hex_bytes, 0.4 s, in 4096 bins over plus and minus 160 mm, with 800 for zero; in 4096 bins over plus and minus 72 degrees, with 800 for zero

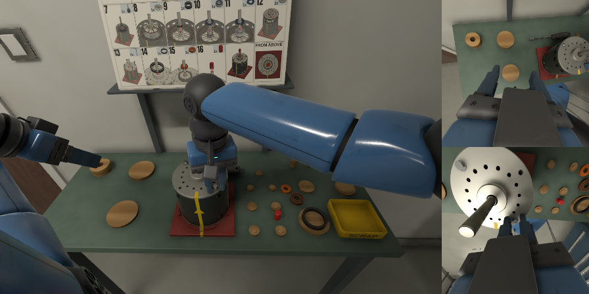R -32 375 318, 0 100 0, 97 0 23, 20. L -322 288 333, 20 82 54, 94 0 -34, 66. Base. Camera 1314, -3 64 77, 100 5 0

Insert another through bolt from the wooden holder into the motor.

7FF8077BC800800800C3C8008008008008008004D7800800800
